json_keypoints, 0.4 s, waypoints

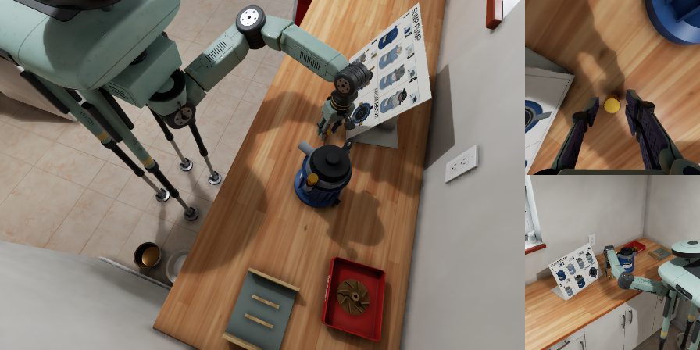R 710 222 40, 0 0 -100, -66 -75 0, 43. Base. Camera 725 -351 798, -17 37 -91, 89 46 2
{"arm": {"points": [710.2, 222.1, 160.5, 731.2, 245.8, 40.5, 689.7, 198.1, 40.5]}, "base": [0.0, 0.0, 0.000]}

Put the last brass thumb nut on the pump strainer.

{"arm": {"points": [710.2, 222.1, 161.3, 724.0, 237.5, 41.3, 697.0, 206.4, 41.3]}, "base": [0.1, -0.1, 0.000]}
